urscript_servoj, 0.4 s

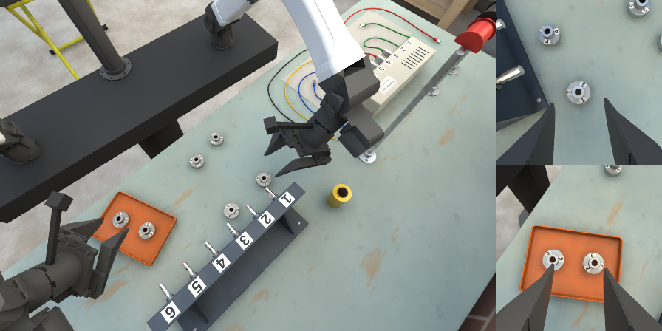R joints -1 35 86 77 63 54, 385 -197 110, -27 45 -85, 86 51 0, 56. L joints 3 44 75 66 61 77, 469 156 84, -11 -48 -87, -97 25 -2, 56. Camera 635 -35 638, -33 23 -92, 61 79 -2
servoj([-0.0162, 0.6145, 1.4955, 1.3504, 1.1055, 0.9420]) # right
rq_move(65) # right
servoj([0.0561, 0.7645, 1.3147, 1.1588, 1.0586, 1.3413]) # left
rq_move(65) # left

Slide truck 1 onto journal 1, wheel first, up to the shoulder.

rq_move(66) # right
servoj([0.0649, 0.7805, 1.3265, 1.1286, 1.0474, 1.3454]) # left
